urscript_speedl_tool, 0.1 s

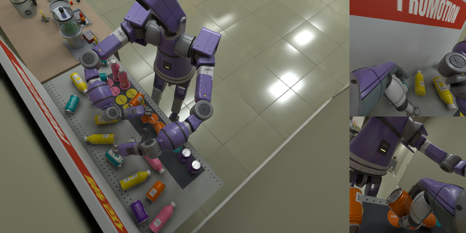R -100 1120 540, 36 91 22, 89 -41 21, 51, tips 15 11 125, 21 78 125, 4 78 126, -13 75 121. L -184 1040 336, -25 79 56, 91 -1 42, 77, tips 15 0 125, 21 -93 126, 4 -93 125, -12 -93 122. Base. Camera 1214, 6 90 42, 100 -7 0

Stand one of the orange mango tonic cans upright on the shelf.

speedl(in_tool([-0.004, 0.014, 0.014, -0.30, 0.17, 0.64]), a=5) # right
rq_move(158) # right
set_thumb([0.000, 0.000, 0.000]) # right
set_index([0.000, 0.000, 0.000]) # right
set_middle([0.000, 0.000, 0.000]) # right
set_ring([0.000, 0.000, 0.000]) # right
speedl(in_tool([0.000, 0.000, 0.000, 0.00, 0.00, 0.00]), a=5) # left
rq_move(48) # left
set_thumb([0.000, 0.000, 0.000]) # left
set_index([0.000, 0.000, 0.000]) # left
set_middle([0.000, 0.000, 0.000]) # left
set_ring([0.000, 0.000, 0.000]) # left
set_base([0.000, 0.000, 0.00])
